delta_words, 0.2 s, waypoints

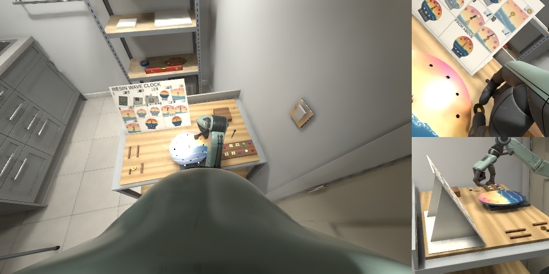R -16 700 466, 1 100 1, -41 -1 91, 8, tips 22 37 128, 24 74 130, 8 54 76, -13 52 68. Base. Camera 789, 0 85 53, 100 0 0

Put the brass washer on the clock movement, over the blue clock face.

R left 39 down 1 near 35 tipnear 1 ccw 6 close 8t500505498i501496498m500500500r500499501 B500500500
